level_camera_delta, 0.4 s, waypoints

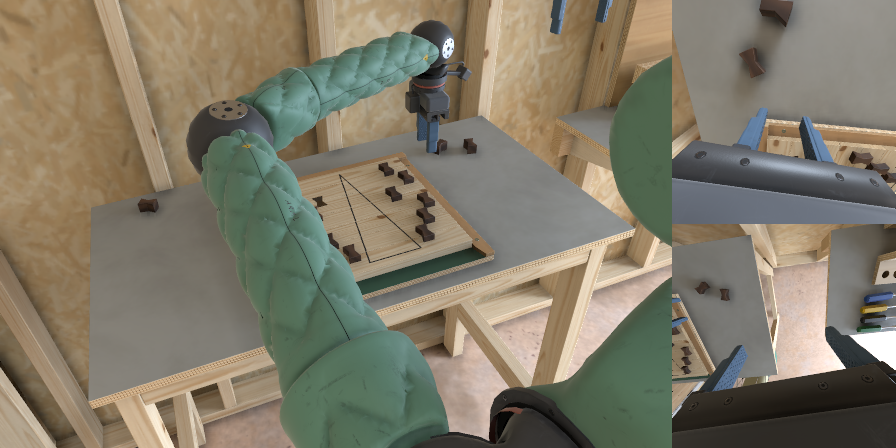R 465 363 1105, 0 100 0, 90 0 44, 110. L 158 574 1031, 0 100 -1, 23 -1 -97, 46. Camera 641, -4 61 79, 100 6 0

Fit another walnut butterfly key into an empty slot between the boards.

R498499499500500500500 L600503559501515500500
